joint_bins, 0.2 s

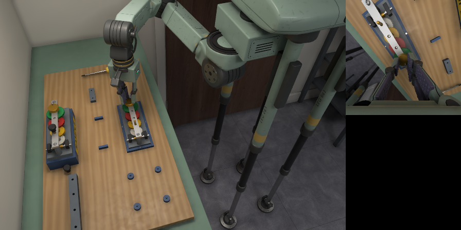R joints 76 102 -65 131 -64 100 2, 545 -44 109, 0 0 -100, 84 -55 0, 19. Torso joints 619. Base. Camera 634 658 791, -22 -63 -74, -95 33 1

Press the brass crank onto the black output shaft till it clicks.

128 129 130 127 130 129 128 46 128 128 128 128
